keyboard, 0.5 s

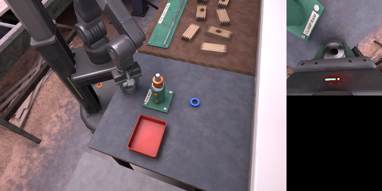R -115 653 454, 0 100 0, -92 0 -38, 57. Camera 674, -7 85 53, 100 9 0

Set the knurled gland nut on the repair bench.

> r2 z19
